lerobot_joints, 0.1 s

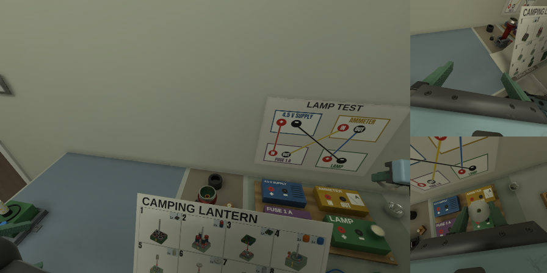R joints 81 56 -60 103 -125 73 41, 594 -320 255, 62 4 -79, 6 -100 0, 45. L joints -36 15 67 136 -79 73 -55, 201 447 199, 76 -37 -53, -45 -89 -4, 110. Torso joints 489. Base. Camera 135 26 629, 77 25 -58, 31 -95 0
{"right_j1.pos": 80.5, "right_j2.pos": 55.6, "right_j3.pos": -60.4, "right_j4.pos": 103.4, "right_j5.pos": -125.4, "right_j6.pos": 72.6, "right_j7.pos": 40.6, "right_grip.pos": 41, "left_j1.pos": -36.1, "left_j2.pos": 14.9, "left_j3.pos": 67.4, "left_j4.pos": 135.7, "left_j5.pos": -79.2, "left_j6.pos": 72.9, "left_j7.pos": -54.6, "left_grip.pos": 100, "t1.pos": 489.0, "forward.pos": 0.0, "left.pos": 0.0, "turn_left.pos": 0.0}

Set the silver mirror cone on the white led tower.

{"right_j1.pos": 80.5, "right_j2.pos": 55.7, "right_j3.pos": -60.4, "right_j4.pos": 103.6, "right_j5.pos": -125.4, "right_j6.pos": 72.6, "right_j7.pos": 40.7, "right_grip.pos": 33, "left_j1.pos": -36.1, "left_j2.pos": 14.9, "left_j3.pos": 67.4, "left_j4.pos": 135.7, "left_j5.pos": -79.1, "left_j6.pos": 72.9, "left_j7.pos": -54.7, "left_grip.pos": 100, "t1.pos": 489.0, "forward.pos": -8.4, "left.pos": 25.8, "turn_left.pos": 2.5}
